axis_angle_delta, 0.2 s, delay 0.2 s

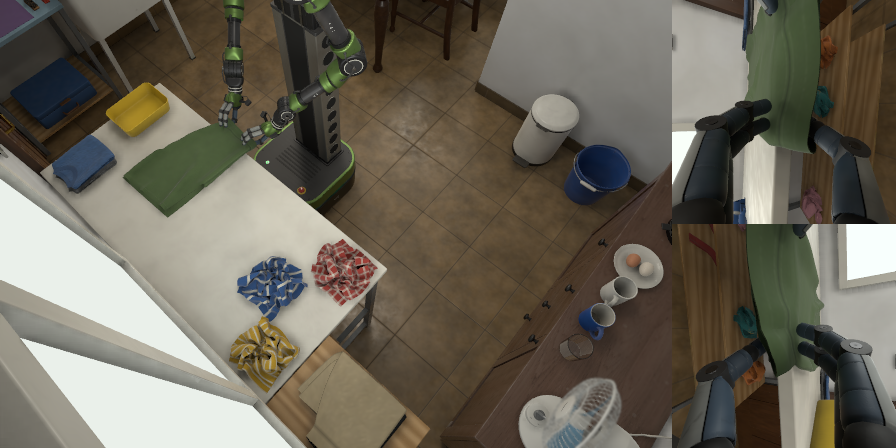R 325 -67 248, 85 42 -32, 34 4 94, 28, tips 0 -23 146, 12 22 147, -12 23 147. L 325 66 249, 85 -42 -32, -34 2 -94, 27, tips 0 22 145, 12 -22 147, -12 -22 146. Base. Camera 851 1135 1827, -29 -31 -91, -68 73 -3

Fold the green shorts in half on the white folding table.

right position: -0.7 0.0 -0.1; rotation: -0.94 -0.31 -0.15 0.1; gripper: 1.3; thumb: 0.0 0.8 0.0; index: 0.0 -0.9 0.0; middle: 0.0 -0.9 0.0
left position: -0.7 0.1 -0.1; gripper: 1.3; thumb: 0.0 -0.7 0.0; index: 0.0 0.8 0.0; middle: 0.0 0.9 0.0
base: 0.0 0.0 0.0
